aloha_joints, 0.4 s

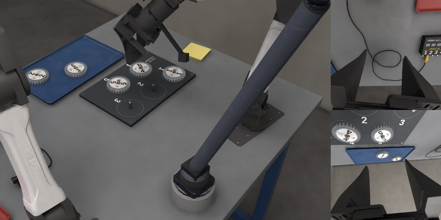R joints 28 -10 116 35 88 -1, 366 -135 139, 55 32 -77, -49 87 2, 75. L joints 1 26 75 81 89 -4, 398 294 111, -3 -2 -100, 9 100 -2, 75. Camera -387 476 793, 54 -52 -66, -67 -74 4
[0.015, 0.462, 1.302, 1.411, 1.548, -0.074, 1.00, 0.481, -0.174, 2.023, 0.605, 1.537, -0.017, 1.00]

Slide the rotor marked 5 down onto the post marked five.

done
